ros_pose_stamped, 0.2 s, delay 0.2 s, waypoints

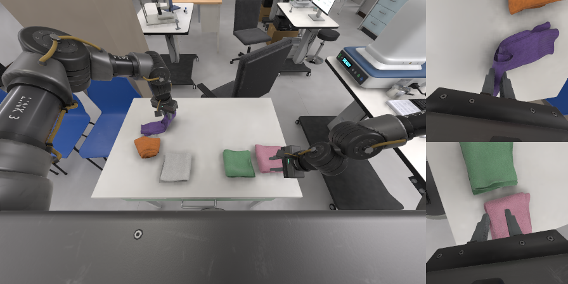R 358 -252 883, 31 31 -90, 94 0 33, 34. L 631 234 874, 11 12 -99, 30 94 14, 12. Base. Camera 120 0 1432, 53 0 -85, 0 -100 0
right_pose: {position: {x: 0.3577, y: -0.2515, z: 0.8828}, orientation: {x: 0.671, y: 0.707, z: 0.225, w: 0.009}}
right_gripper: {position: 0.0337}
left_pose: {position: {x: 0.6313, y: 0.2344, z: 0.8737}, orientation: {x: 0.154, y: 0.985, z: 0.067, w: 0.044}}
left_gripper: {position: 0.0120}
base: {forward: 0.0000, left: 0.0000, turn_left: 0.000}

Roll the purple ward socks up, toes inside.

right_pose: {position: {x: 0.3573, y: -0.2513, z: 0.8823}, orientation: {x: 0.667, y: 0.710, z: 0.225, w: 0.005}}
left_pose: {position: {x: 0.6262, y: 0.1894, z: 0.8487}, orientation: {x: 0.155, y: 0.985, z: 0.067, w: 0.045}}
left_gripper: {position: 0.0069}
